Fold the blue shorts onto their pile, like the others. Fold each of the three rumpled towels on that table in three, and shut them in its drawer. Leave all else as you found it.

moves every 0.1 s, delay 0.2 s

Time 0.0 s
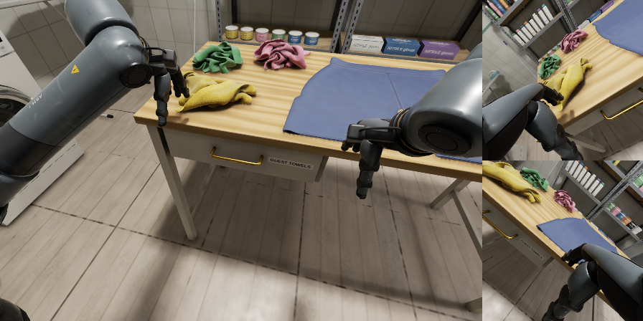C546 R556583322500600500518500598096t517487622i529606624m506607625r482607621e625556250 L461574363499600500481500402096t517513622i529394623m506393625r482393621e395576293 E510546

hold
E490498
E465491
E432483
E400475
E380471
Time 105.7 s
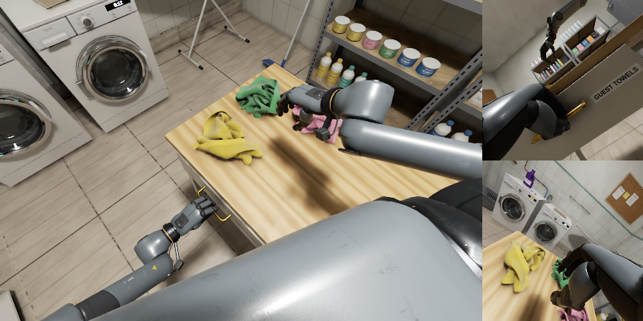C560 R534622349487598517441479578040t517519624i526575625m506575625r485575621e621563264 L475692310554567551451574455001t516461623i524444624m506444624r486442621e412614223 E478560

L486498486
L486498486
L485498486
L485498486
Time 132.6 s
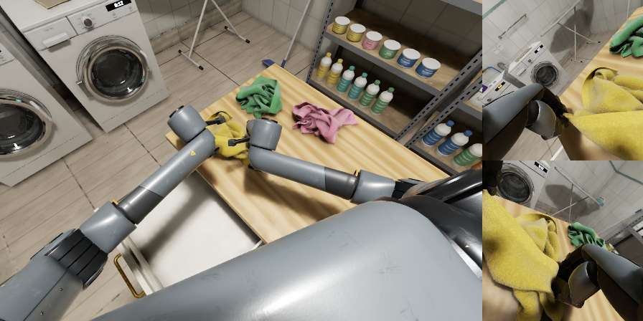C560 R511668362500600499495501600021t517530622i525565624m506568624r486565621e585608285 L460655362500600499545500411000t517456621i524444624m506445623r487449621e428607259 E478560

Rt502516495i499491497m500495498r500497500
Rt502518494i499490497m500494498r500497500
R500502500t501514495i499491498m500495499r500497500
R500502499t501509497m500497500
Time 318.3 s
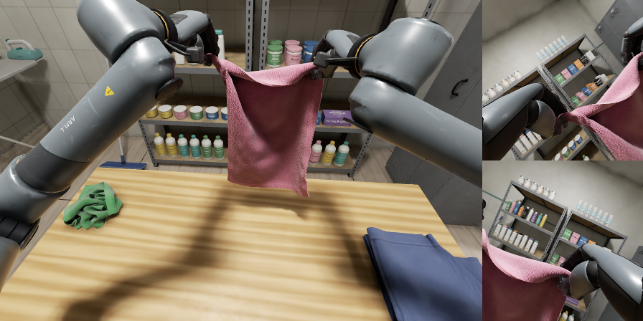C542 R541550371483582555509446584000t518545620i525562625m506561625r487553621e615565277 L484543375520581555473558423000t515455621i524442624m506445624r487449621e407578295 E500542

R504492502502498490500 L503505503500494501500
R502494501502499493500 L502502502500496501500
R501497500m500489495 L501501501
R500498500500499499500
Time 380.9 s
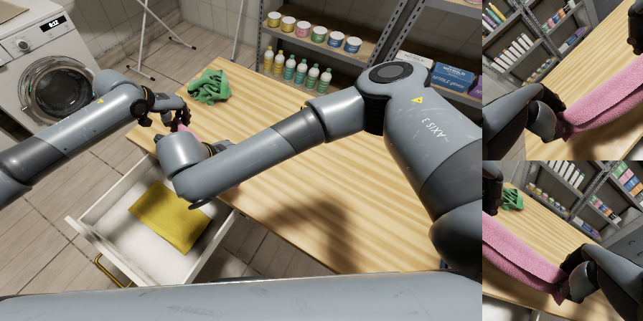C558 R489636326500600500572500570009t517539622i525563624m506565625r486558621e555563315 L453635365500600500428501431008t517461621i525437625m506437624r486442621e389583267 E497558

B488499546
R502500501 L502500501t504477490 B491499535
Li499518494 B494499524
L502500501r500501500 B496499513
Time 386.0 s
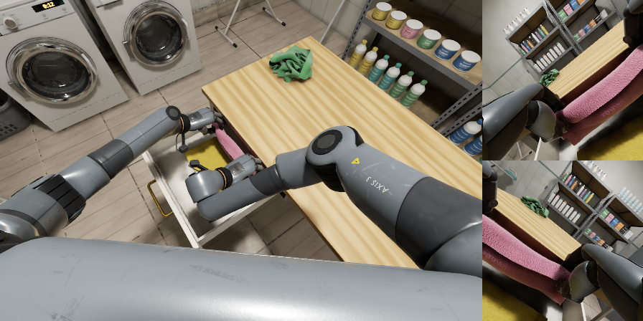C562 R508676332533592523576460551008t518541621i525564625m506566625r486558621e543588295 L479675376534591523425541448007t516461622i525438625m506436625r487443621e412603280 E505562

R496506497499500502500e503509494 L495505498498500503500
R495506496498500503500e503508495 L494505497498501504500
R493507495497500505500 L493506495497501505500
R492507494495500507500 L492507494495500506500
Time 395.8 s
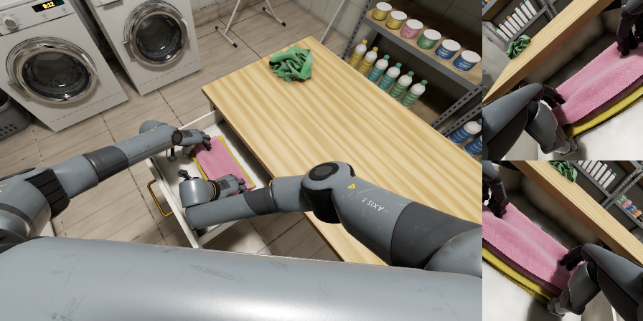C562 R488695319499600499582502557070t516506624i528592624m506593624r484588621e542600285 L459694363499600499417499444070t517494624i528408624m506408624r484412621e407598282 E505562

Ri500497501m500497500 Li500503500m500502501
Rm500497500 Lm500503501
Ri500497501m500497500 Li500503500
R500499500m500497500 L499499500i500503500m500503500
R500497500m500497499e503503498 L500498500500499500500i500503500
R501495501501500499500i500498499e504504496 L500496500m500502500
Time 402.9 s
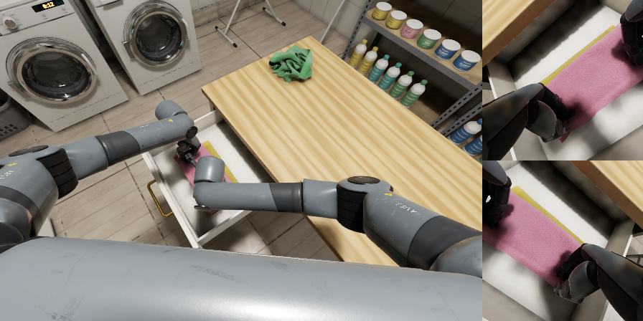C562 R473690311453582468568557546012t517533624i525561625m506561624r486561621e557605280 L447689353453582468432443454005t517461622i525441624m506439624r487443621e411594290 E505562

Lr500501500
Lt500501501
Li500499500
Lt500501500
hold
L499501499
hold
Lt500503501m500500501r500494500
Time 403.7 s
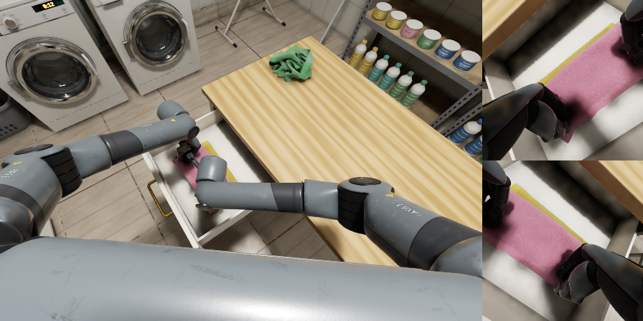C562 R473690311451581467567559546012t517533624i525561625m506561624r486561621e558606280 L447689353452581467433442454009t517465623i525440624m506439624r487444621e413594291 E505562

Li500499501
hold
Lt500501500
L500500500i500499500
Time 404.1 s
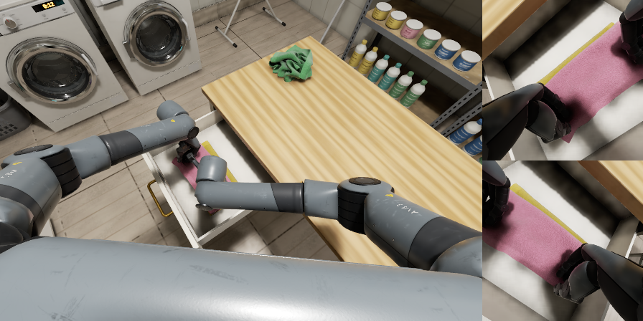C562 R473690311451581467567559546012t517533624i525561625m506561624r486561621e558606280 L447690353452581467433442454011t517467624i525439624m506439625r486440620e413594291 E505562

Ri500499500m500499500 Lt500499500i500499500r500501500
R501497501501500498500 L501497501501500498500i500499500
R503494502503500496500t500502500i500498500m500498500r500498500 L502493501503500496500t500499500i500501500r500502500
R504492502505500493500 L504491502505500494500t500495498i500503499m500502499r501506500
R506492503507500490500m500498500r500498500 L505491504506500491500t500498500i500503500m500502500r500501500
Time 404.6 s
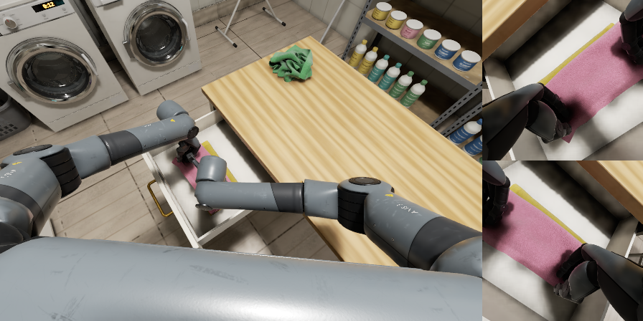C562 R474690311452582467567558546011t517533624i525560625m506561624r486561621e558605280 L447689353453582467432443454011t517467624i525439625m506439625r486439620e412594291 E505562

R508494505508500489500i500499500 L507494505508500489500t500496499i500502499r500504500
R509498506508500488500t500501500m500501500r500498500 L510497506509500487500t500501500i500501500m500501500r500499500
R511500507509500487500i500499500m500499500r500499500 L511499507509500487500t500498500i500501500r500504500
R512501508509500486500t500502500m500499500r500499500 L511500508509500487500t501495498i500503499m500502499
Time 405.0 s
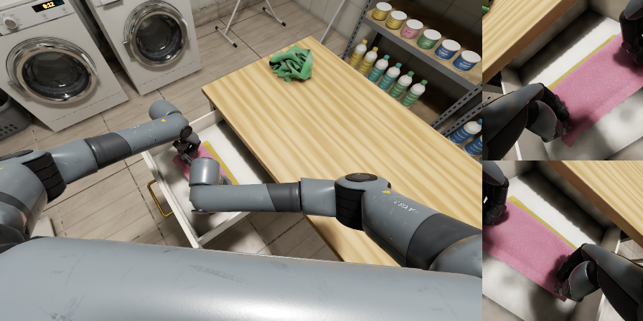C562 R476687312462589474573546550008t517535624i525559625m506559624r486559621e556604282 L449686354462589474427454450006t517464623i525441625m506441624r486443621e406593287 E505562

R512501509509500486500t500501500i500499500 L510502508509500487500t500501500i500499500m500501500r500501500
R512503509509500487500 L510503508509500487500t500498500i500501500m500502500r500497500
R511507507508500489500 L509506507508500488500t500502501i500499501m500499500
R509509506507500490500 L508509505507499490500t500497500i500502500m500500499
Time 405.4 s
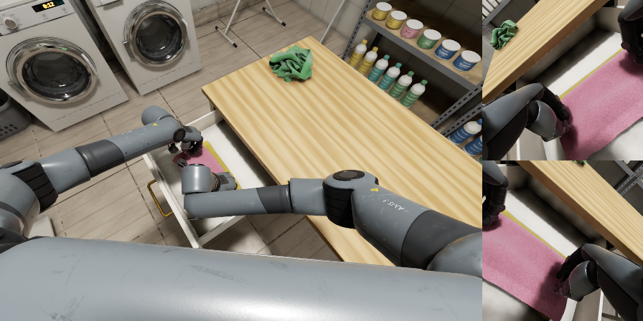C562 R483687317483598488581521555005t517536624i524558625m506558624r486558621e550603283 L455687359482598488419479445001t517461622i524444624m506443624r487446621e404595283 E505562

R507508505505500492500 L506509504506499493500t500502500i500499500m500499500
R505506503504500495500 L504507502504500495500t500502501i500499500
R503504501 L502503501m500500501
Re499498502
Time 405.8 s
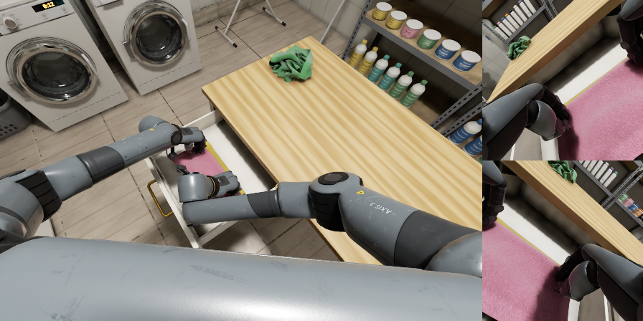C562 R487691320498600498582503556005t517536624i524558625m506558624r486558621e544603281 L459690361498600499418497443001t517461623i524443624m506443624r486442621e405597280 E505562

hold
L500500500
hold
R500501500 L500502500
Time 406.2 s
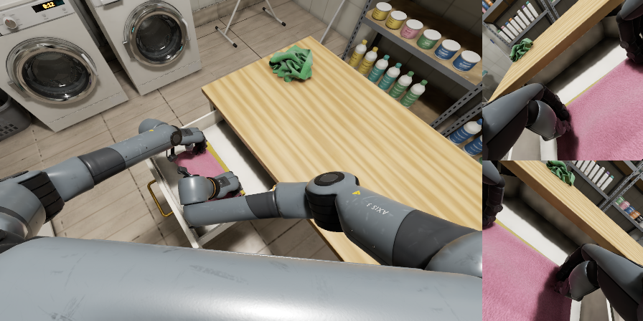C562 R488692321500600500582500557005t517536624i524558625m506558624r486558621e543603281 L460691362500600500417500444005t517464624i524442624m506442625r486442621e405598280 E505562

R500503500 L500504500
R500505500 L501505499
R500505500 L501505499
R500505499 L500506500
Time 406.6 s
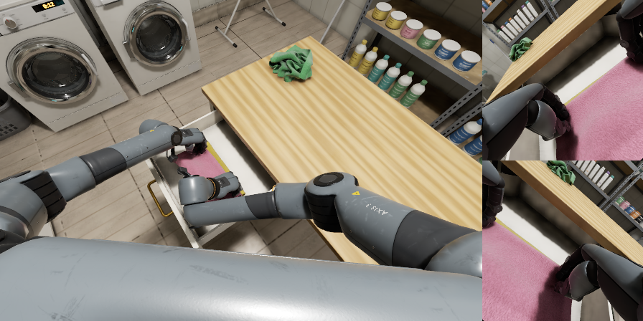C562 R488693321500600500582500557005t517536624i524558625m506558624r486558621e543603281 L460692362500600500417500444005t517464624i524442624m506442625r486442621e406598280 E505562

R500505499 L500506500
R500506500 L500506499
R500499500 L500499500
hold
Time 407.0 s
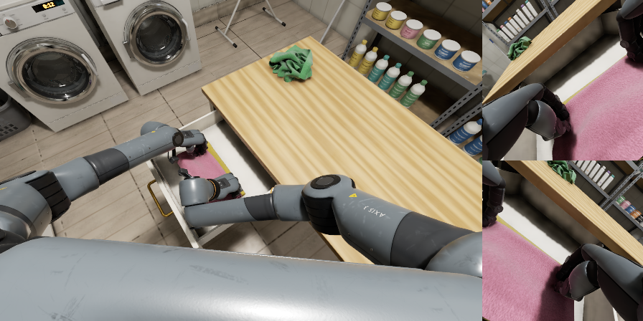C562 R488695321500600500582500557005t517536624i524558625m506558624r486558621e542604280 L460694362500600500417500444005t517464624i524442624m506443624r486442621e407599281 E505562

hold
Lt499501499
hold
Lm500499500
Li500500501
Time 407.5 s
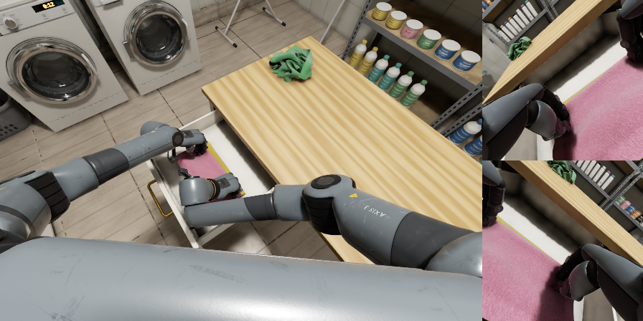C562 R488694320500600500582500557005t517536624i524558625m506558624r486558621e542604280 L460694362500600500417500444005t517464624i524442624m506443624r486442621e407599281 E505562

R500501500 L500501500t500498500i500501500m500501500r500504500
Lt501494499i500503499m500502500r500505500
L500501500t501492498i500504498m500503499
R501501501500501499500 Lt501494499r500503500
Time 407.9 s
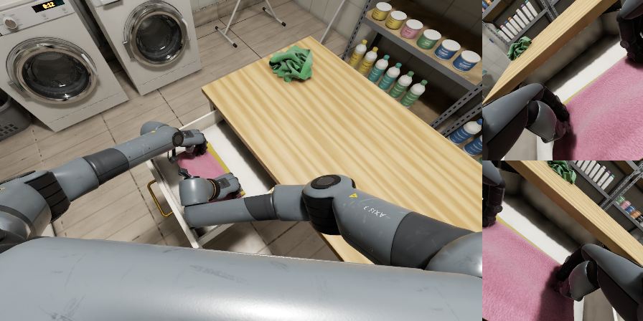C562 R488694321500600500582500557005t517536624i524558625m506558624r486558621e542604280 L460694362500600500417500444004t517464623i524443625m506443624r487444621e407599281 E505562

R504501503501501498500 L504501502501500499500t500498500i500501500r500502500
R508500505502500497500 L508501505502500497500t500501500
R510500507502500497500 L510501507502500497500t500502501i500499501m500500501
R511501507502500497500t500500499 L510501508502500497500r500501500
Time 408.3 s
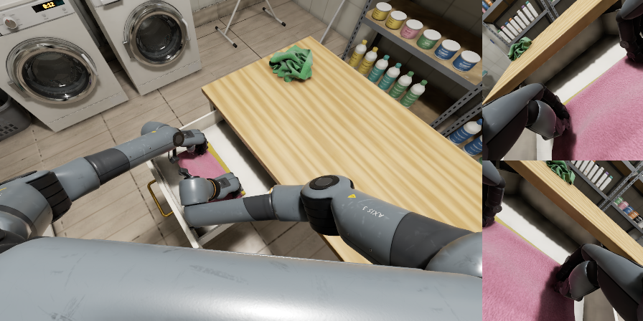C562 R489695321502600501583498556005t517536624i524557625m506557624r486558621e541604280 L461694363501600501417502444000t517459622i524446624m506445623r487448621e408599281 E505562

R511501507502500497500 L510501507502500497500t500502501m500499501
R510500507502500497500 L510500507502500497500r500501500
R509500507502500497500 L509500507503500497500r500501500
R509500507502500497500 L510500508503500497500
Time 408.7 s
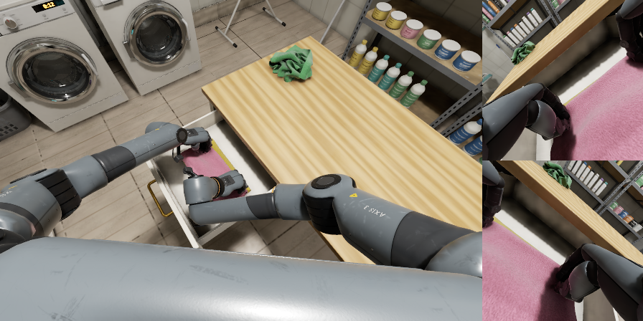C562 R494695324506600504583492556005t517536623i524557625m506557624r486558621e542604280 L466694366506600504417507444000t517460623i524446624m506446624r487449621e411600282 E505562

R510500507502500497500 L510501507502500497500
R510500507503500497500 L510500507502500497500
R510500507503500497500 L510500507502500497500
R509500506502500497500 L509500506502500497500t500502501
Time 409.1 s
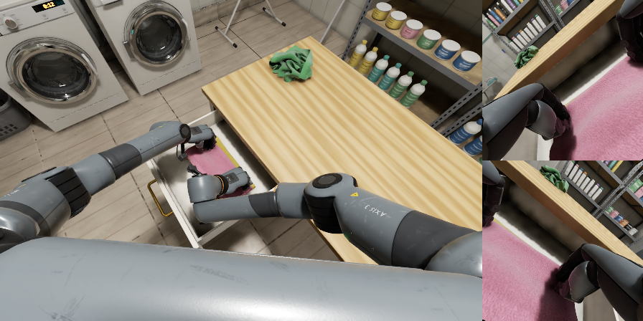C562 R498695327510599507582488556005t517536623i524557625m506557624r486558621e543604281 L470694369510599507418513444000t517461623i524445624m506446624r487450621e415602284 E505562

Rt500501501 L506501503
R502500501
Lm500500501
Lr500501500
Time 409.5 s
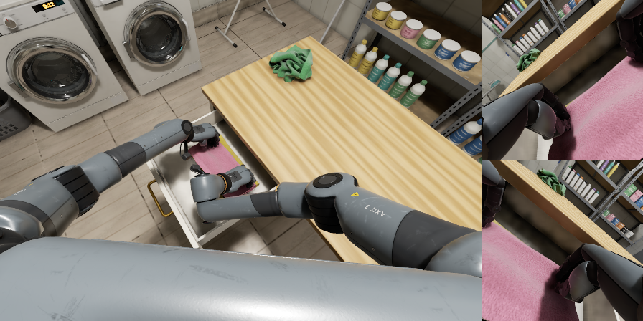C562 R501694329514599510582483555005t517536623i524557625m506557624r486558621e543603281 L473694371514599510418517445000t517462624i524445624m506446624r487450621e418603285 E505562

R500499500 L500499501
R499492500 L499493500t499500500
R498486499499500502500t500499499i500502500m500502500r500502500 L499486499499499501500
R496487498498500502500t500498499 L498486498498499502500t499501500m500499500r500498500
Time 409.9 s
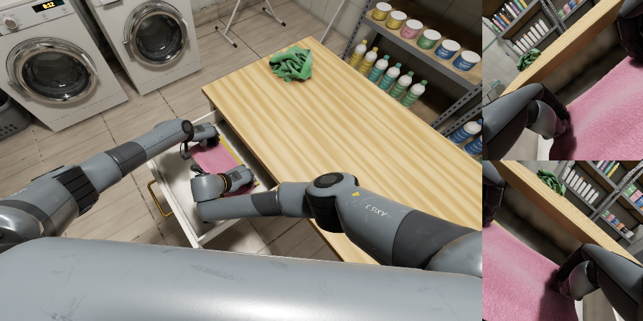C562 R501694329514599510582483555005t517536624i524557625m506558624r486558621e544603281 L473693371514599510418517445000t517462624i524445624m506446625r487450621e418603285 E505562

R495490497498499502500 L497489498498500502500t500502500i500498500m500498500r499494500
R495493496499499502500t500496500i500503500m500503500r500503500 L496492497499500502500t500506500i501493500m500493500r499487501
R495494496499500502500 L495494497499500502500t500502500i500497500m500497500r499493500
R494495496t500494500i501505500m500505500r500505500 L495496496498500502500t500506500i501494501m500493500r499492500
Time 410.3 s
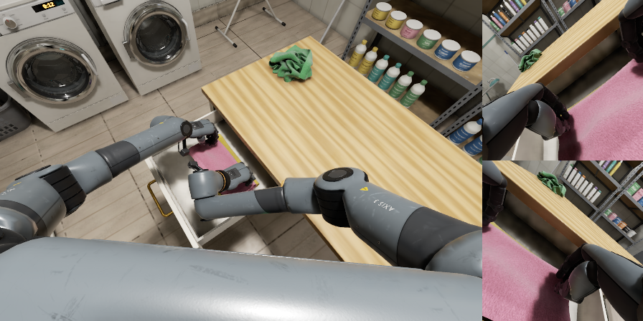C562 R499689328511599507582487556008t517535623i525559625m506559624r486560621e548602283 L472688370511599508418513444002t517463624i524444624m506445625r487447621e413600284 E505562

R494496496499500502500t500497500i500503500m500502500r500502500 L495496497t500502500i500498501m500498500r500498500
R495496496498500502500t500494500i501506500m500506500r499506500 L495496497499500501500t500508500i501493500m500492500r499492500
R496497497498500502500t500498500i500502500m500502500r500502500 L496496497499500502500t500502500i500499500m500499500r500498500
R495497497t500493500i501506500m500507500r499507500 L496497497499500502500t500506500i501494500m500494500r499494500
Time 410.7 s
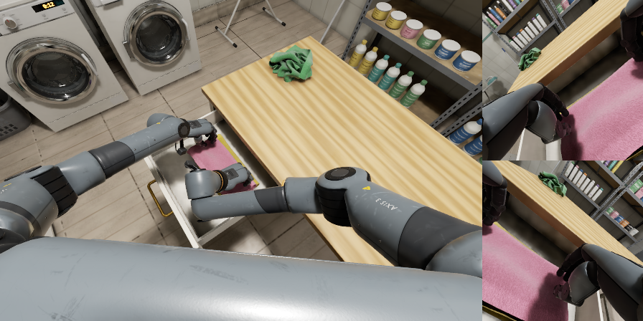C562 R497686327508599506582490556017t517530623i525564625m506563624r486564621e548602283 L469686369508599506418510443013t516468624i525438625m506439625r486439621e410599283 E505562

R495498496499500502500t500498500i500502500m500502500r500502500 L496497497499500502500t500501500i500499500m500499500r500499500
R495498496499500502500t500493500i501507500m500507500r499507500 L496497497499501501500t500507500i501493500m500493500r499493500
R497498497499500502500t500498500i500502500m500502500r500501500 L496498497498500501500t500501500i500499500m500499500r500499500
R497498498499500502500t500493500i501507500m500507500r499506500e500497503 L496498497498500502500t500506500i501494500m500494500r499494500
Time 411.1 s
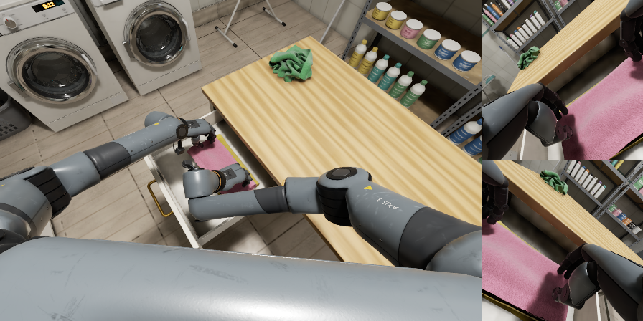C562 R494685325505600504582493556027t517525623i525568625m506569624r485569621e549602283 L467684367505600504418507443022t516473624i525434625m506434625r486433621e408598282 E505562

R497499498498500501500t500498500i500502500m500502500r500501500e500497503 L497499497t500501500i500499500m500499500r500499500
R497499498498500501500t500493500i501507500m500507500r499507500 L497499498499500502500t500507500i501494500m500493500r499493500
R497499498499500502500t500498500i500501500m500501500r500502500 L497499498t500501500i500499500m500499500r500499500
R498499499499500502500t500493500i501506500m500506500r499507500 L498499498499500501500t500506500i501494500m500494500r499494500
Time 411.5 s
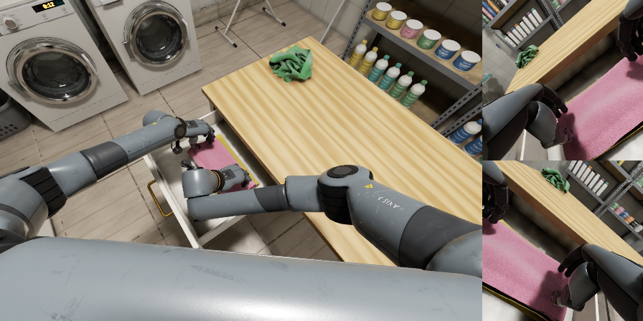C562 R493685324503600502582496557038t517520623i526574625m506574624r485574621e549601284 L466684366503600502418504443031t516477624i526429625m506429625r485429621e406597282 E505562

R499499499t500498500i500501500m500501500r500502500 L499500498499500501500t500501500i500499500m500499500r500499500
R500500499499500501500t500494500i501506500m500506500r499506500 L499500499499500501500t500507500i501494500m500494500r499494500
L499500499499500501500t501508500i501493500m500493500r499493500
R500500500
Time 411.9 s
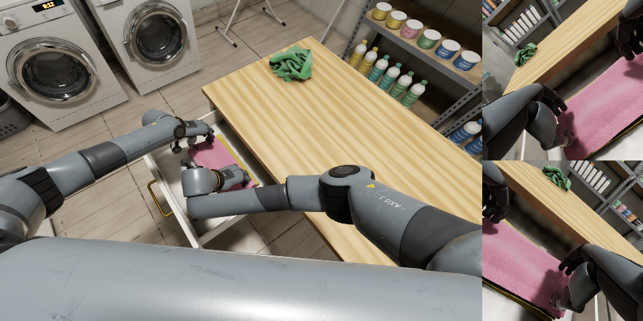C562 R492684323501600500582499557047t517515623i526578625m506579625r485579621e550602284 L465684365501600501418501443040t516481624i526425625m506425625r485424621e405597282 E505562

Rm500501500r500501500
Lt500502500
hold
hold
hold
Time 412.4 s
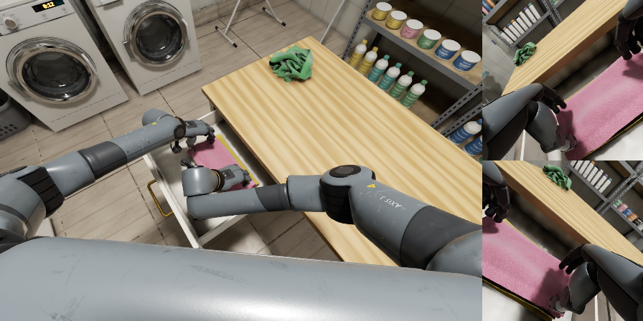C562 R492684323501600500582500557055t516511623i527582625m506583624r484583621e550602284 L464684365501600500418500443055t517489624i527418625m506418625r484417621e405597282 E505562

L500499501
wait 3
R498502499501500500500 L499502498501500500500t500499500
R497504498501500499500t500501500r500499500 L497504497501500499500r500501500
R496508496501500498500i500499500m500499500 L494507495502500498500t500495500i500503500m500502500
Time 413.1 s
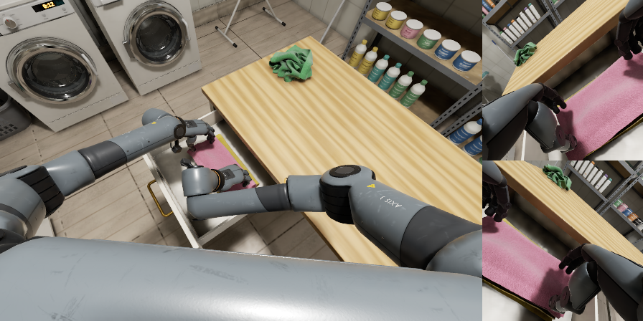C562 R492684323501600500582499557055t516511623i527582625m506583624r484583621e550602284 L464684365501600500418500443055t517489624i527418625m506418625r484417621e405597282 E505562

R495510496502500497500t500502500i500498500m500498500r500498500 L493510495502500497500t500498500i500502500r500502500
R496513497503501497500t500505500m500499500 L495513495502500497500t500497500
R497514498502501498500t500502500i500498500m500498500 L497514497502500497500t499500500
R499514499501500498500t500503500i500498500m500499500r500499500 L498515498502500498500
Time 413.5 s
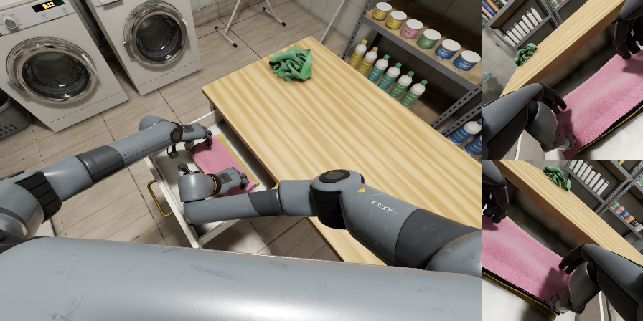C562 R490688322504600503582495557053t517512623i527581625m506581625r484581621e546603282 L462687364504600503418505444050t517486624i527420625m506419625r484419621e405597280 E505562

R500513499t500499500i500499500 L500514500t500501500
R500510500501500499500 L500511500
R500507500 L500507500
R500504500 L500504499
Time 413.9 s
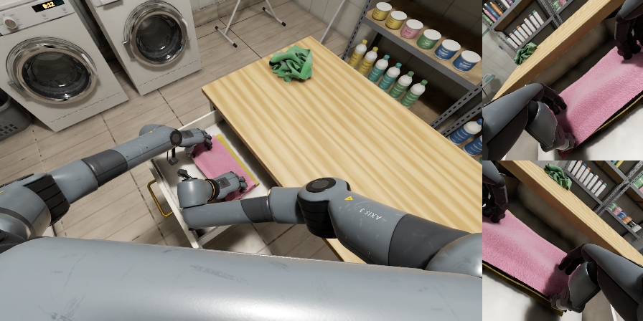C562 R490694322507600504582492556049t517515623i527580625m506580625r484580621e540604279 L462693363507600505418508444050t517486624i527420625m506420625r484419621e407600279 E505562

hold
L500502500500500500500
Ri500501500
hold
